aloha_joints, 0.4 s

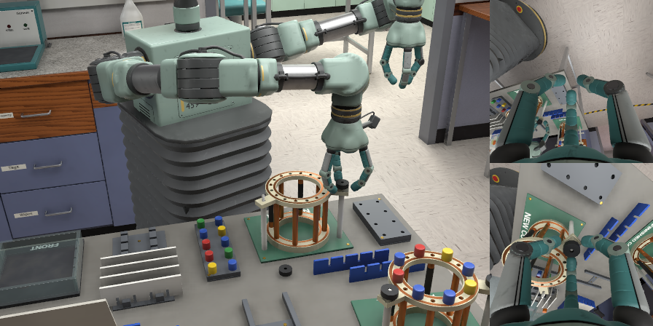R joints 105 -5 -101 70 -104 101 -115, 507 104 148, 0 0 -100, 92 -40 0, 37, tips 0 -27 146, 23 13 147, -23 14 147. L joints 121 74 -89 111 -133 152 61, 361 418 269, 0 0 -100, 14 99 0, 22, tips 0 19 147, 16 -10 146, -16 -9 147. Torso joints 293. Base. Camera 1258 -588 730, -76 46 -47, 53 85 -3
[2.106, 1.293, -1.561, 1.945, -2.329, 2.648, 1.057, 0.15, 0.000, 0.019, 0.147, 0.016, -0.010, 0.146, -0.016, -0.009, 0.147, 1.829, -0.090, -1.757, 1.214, -1.809, 1.766, -2.014, 0.26, 0.000, -0.027, 0.146, 0.023, 0.013, 0.147, -0.023, 0.014, 0.147, 0.293, 0.000, 0.000, 0.000]

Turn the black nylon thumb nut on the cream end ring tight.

[2.106, 1.293, -1.561, 1.945, -2.329, 2.648, 1.057, 0.15, 0.000, 0.019, 0.147, 0.017, -0.010, 0.146, -0.016, -0.009, 0.147, 1.858, -0.097, -1.806, 1.211, -1.738, 1.719, -2.896, 0.26, 0.000, -0.026, 0.147, 0.022, 0.013, 0.146, -0.023, 0.014, 0.147, 0.293, 0.000, 0.000, 0.000]
